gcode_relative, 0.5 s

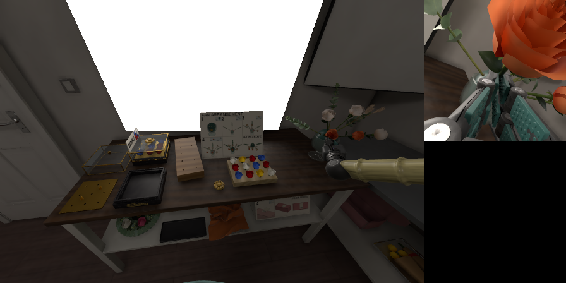R 860 -503 983, 96 -28 3, -28 -90 33, 4. Base. Camera 138 12 1395, 82 13 -55, 16 -99 0

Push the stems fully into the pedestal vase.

G91 G1 X2.3 Y-9.3 Z-2.1 A-0.4 B0.0 C0.1 S0.0
